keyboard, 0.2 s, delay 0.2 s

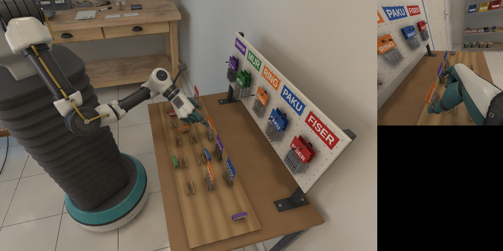R 51 564 611, 68 71 17, 23 1 -97, 60, tips 15 -4 124, 15 98 126, 6 43 74, -10 40 66, -21 39 59. Base. Camera 716, -1 71 70, 100 1 0

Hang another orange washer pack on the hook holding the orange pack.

> d3 f5 w1
